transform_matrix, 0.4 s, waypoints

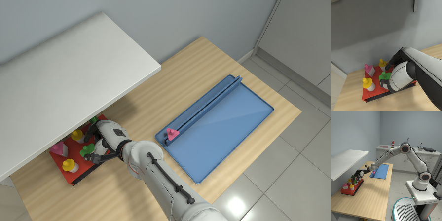R 830 -149 119, 51 53 -68, 71 -71 -2, 25, tips 22 34 177, 22 99 178, 9 62 99, -14 57 92, -31 56 80. Base. Camera 464 -120 839, 26 -37 -89, -84 -55 -2
matrix: 0.493 0.708 0.506 0.830 0.474 -0.706 0.526 -0.149 0.730 -0.019 -0.683 0.119; gripper: 0.025; thumb: 0.022 0.034 0.177; index: 0.022 0.099 0.178; middle: 0.009 0.062 0.099; ring: -0.014 0.057 0.092; little: -0.031 0.056 0.080
base: 0.000 0.000 0.000

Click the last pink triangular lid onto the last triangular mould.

matrix: 0.489 0.704 0.515 0.734 0.473 -0.710 0.521 -0.248 0.733 -0.011 -0.680 0.150; gripper: 0.027; thumb: 0.022 0.033 0.177; index: 0.022 0.100 0.178; middle: 0.009 0.062 0.105; ring: -0.014 0.057 0.093; little: -0.030 0.055 0.084
